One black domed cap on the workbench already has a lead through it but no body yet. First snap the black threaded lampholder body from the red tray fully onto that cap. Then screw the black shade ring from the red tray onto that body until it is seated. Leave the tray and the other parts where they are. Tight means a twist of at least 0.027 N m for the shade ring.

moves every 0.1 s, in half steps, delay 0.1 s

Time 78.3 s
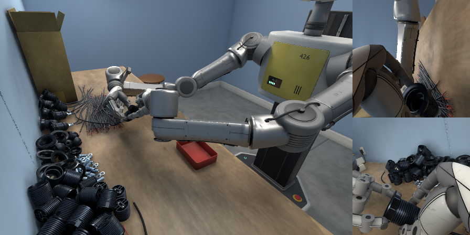C531 R459593406567556452452484414017t515526634i517571635m507548568r489546560e518585470 L467587404426561529464500407034t513485634i516418635m507453573r489457565e576556350

Rt503539485 L503498497420564528500t500491499m500500497r500499497
Rt502539484 L503496497420564528500t500491499m500500497r500499497
Rt503539484 L504494499420564528500t500492499m500500497r500499498
Rt503539485 L504496499420564528500t500492499m500499498
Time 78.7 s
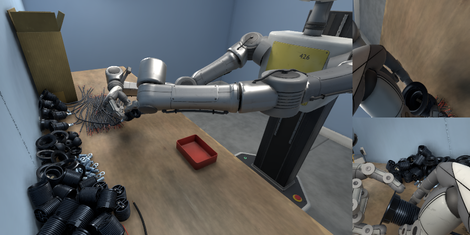C531 R459593406567556452452484414017t515526633i518571635m507548568r489546560e518585469 L467587404426561529436449442033t513485634i517418635m507453570r489455562e570543359

Rt503539484 L504494499420564528500t500492500m500499498r500498499
Rt503539484 L503494500421564529500t500493500
Rt503539484 L503494500421564529500t500493500
Rt503539484 L503494500421564529500t500493499
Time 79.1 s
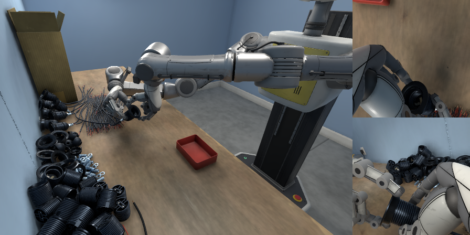C531 R460593406567556452452484414017t515526633i518571635m507548568r489546560e518585469 L467587404427562529440421514033t513484634i517418635m507452568r489453560e568529366

Rt503539484 L503494500421564529500
Rt503539484 L503494500421564529500
Rt503539484 L503494500423564530500t500494499e505436532
Rt503539484 L504494501423566530500t500494499
